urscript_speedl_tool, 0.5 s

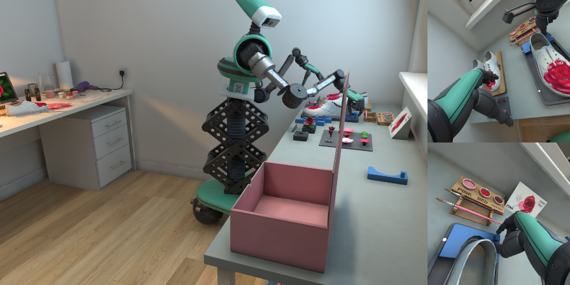R 742 481 1773, 5 100 0, 80 -4 -60, 13, tips 15 27 125, 15 67 125, 6 43 66, -10 42 59, -21 40 54. L 580 381 2047, 0 100 0, -99 0 12, 96, tips 15 12 123, 21 -106 124, 4 -106 125, -13 -107 122, -28 -104 102. Base. Camera 519, -1 34 94, 100 2 0

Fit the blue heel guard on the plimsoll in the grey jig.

speedl(in_tool([-0.004, -0.015, -0.076, 0.00, 0.00, -0.10]), a=5) # right
rq_move(220) # right
set_thumb([0.000, 0.000, 0.000]) # right
set_index([0.000, -0.002, 0.000]) # right
set_middle([0.000, 0.000, 0.008]) # right
set_ring([0.000, -0.001, 0.007]) # right
set_little([0.001, -0.001, 0.004]) # right
speedl(in_tool([0.000, 0.000, 0.000, 0.00, 0.00, 0.00]), a=5) # left
rq_move(0) # left
set_thumb([0.000, 0.000, 0.000]) # left
set_index([0.000, 0.000, 0.000]) # left
set_middle([0.000, 0.000, 0.000]) # left
set_ring([0.000, 0.000, 0.000]) # left
set_little([0.000, 0.000, 0.000]) # left
set_base([0.000, 0.000, 0.000])
